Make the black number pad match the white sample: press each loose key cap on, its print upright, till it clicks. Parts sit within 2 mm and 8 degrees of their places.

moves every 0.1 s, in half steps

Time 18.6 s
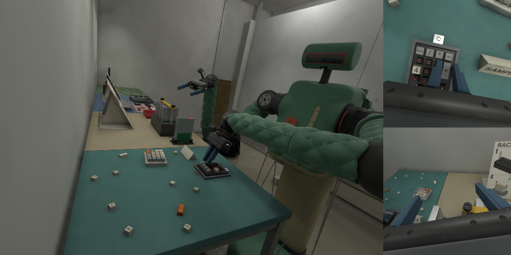C516 R495525513428535440434488574110e558619592 L532590431461590482458500591021e605527327

L484476501500496500500
L463460503500494500505
L426458506499490502500e462476534
L397464509499484502500
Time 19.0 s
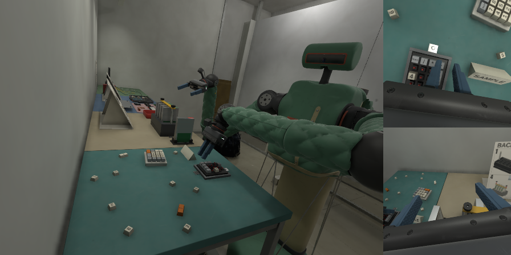C516 R496525513428535441434488574110e558619592 L523584431462590480454500589026e601524331

L378472510500482503500
L377482509502482501500
L376488506499482502500
L378492507499482502500
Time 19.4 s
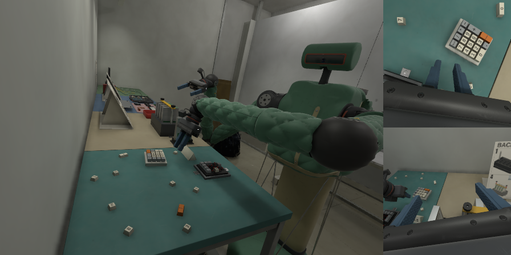C516 R495525513428535441434488574110e558619592 L496580433465590475442501581026e588522345

L376496506500482503500e440504585
L375500505500482503500
L375504505499482504500
L376510506498484503500
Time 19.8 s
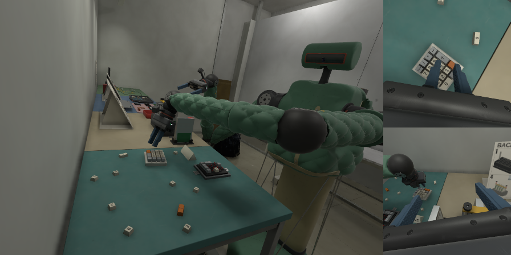C516 R495525513428535441434488574110e558619592 L467581435469590470431500572026e576523364

L389514503499486502500
L402516498500486503500
L428520494499490504500
L456520492499494504500
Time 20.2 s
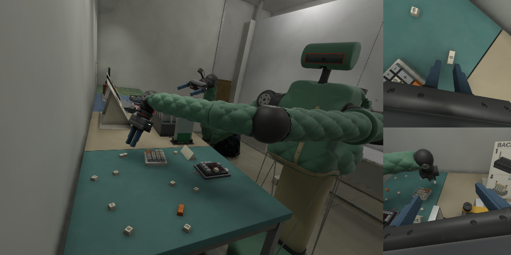C516 R495525513428535441434488574110e558619592 L446585435472590467424501565026e568526383

L480512493
hold
hold
hold
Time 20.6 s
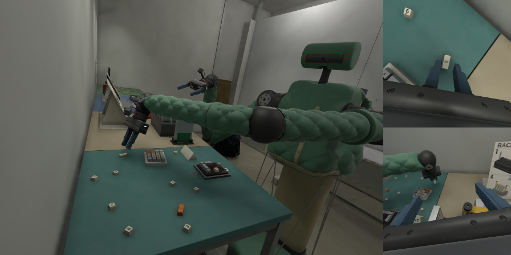C516 R496525513428535441434488574110e558619592 L443587434471590466423500564026e567527386

L498510493
L491522486
L490524483500502500500
L492520487
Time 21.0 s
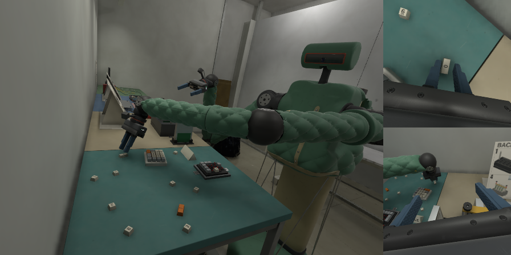C516 R495525513428535440434488574110e558619592 L441591432471590466424500565026e567530387

L498516493
L502510497
L504504498
L503500500500500500485
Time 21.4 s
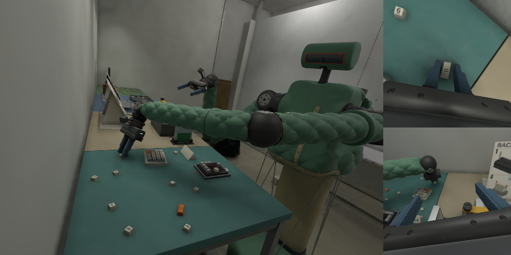C516 R495525513428535440434488574110e558619592 L440594431471590466424500565026e567531387

hold
hold
hold
L506494499
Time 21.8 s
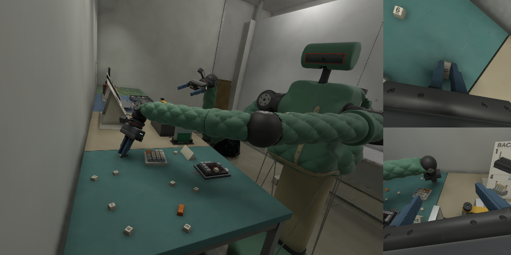C516 R495525513428535440434488574110e558619592 L440595431471590466424500565014e567531387

L516476499500506500500
L531456498500516500500
L560448497500532500500
L588448495500546500500
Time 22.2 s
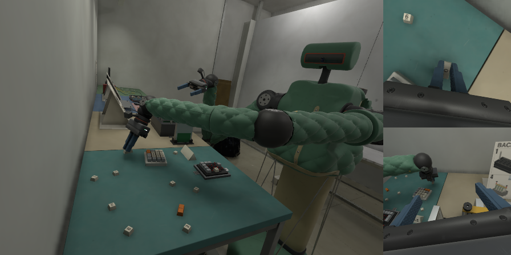C516 R495525513428535440434488574110e558619592 L447587431467589470433500575014e571527375

L601458495501552498500
L604468497501554498500
L606476498501556498500
L607480499501556498500
